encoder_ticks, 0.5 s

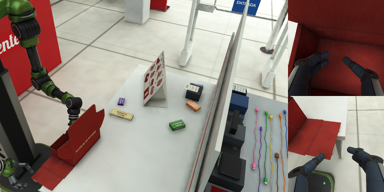R joints 49 -20 105 54 -107 18, 373 -298 33, 66 18 -73, 22 -97 -4, 62, tips 0 -37 145, 12 36 147, -12 48 147. L joints -16 -5 103 32 -71 92, 500 63 52, 39 5 -92, -3 -100 -7, 33, tips 0 26 145, 12 -24 146, -12 -25 146. Torso joints 686. Base. Camera 1170 -736 1261, -26 72 -65, 92 38 6
2607,1822,3238,2662,832,2255,62,0,-37,145,12,36,147,-12,48,147,1863,1991,3222,2413,1236,3097,33,0,26,145,12,-24,146,-12,-25,146,686,0,0,2048

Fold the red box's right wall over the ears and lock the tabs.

2615,1823,3220,2660,843,2229,56,0,-38,145,12,36,146,-12,38,147,1859,2005,3127,2424,1301,3061,34,0,26,145,12,-25,146,-12,-25,146,686,0,0,2048
